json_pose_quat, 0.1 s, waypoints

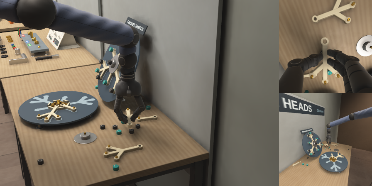R 563 -838 82, -2 0 -100, -61 79 1, 10, tips 0 -18 175, 15 13 177, -15 15 177. Base. Camera -594 -1781 822, 73 56 -39, 60 -80 -2
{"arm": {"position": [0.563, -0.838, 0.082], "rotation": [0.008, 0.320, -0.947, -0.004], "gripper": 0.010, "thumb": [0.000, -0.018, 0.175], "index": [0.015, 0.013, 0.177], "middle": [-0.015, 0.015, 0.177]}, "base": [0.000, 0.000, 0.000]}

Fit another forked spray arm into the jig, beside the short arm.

{"arm": {"position": [0.536, -0.730, 0.092], "rotation": [0.003, 0.165, -0.986, -0.010], "gripper": 0.000, "thumb": [0.000, 0.008, 0.162], "index": [0.015, -0.008, 0.167], "middle": [-0.015, -0.005, 0.168]}, "base": [0.000, 0.000, 0.001]}
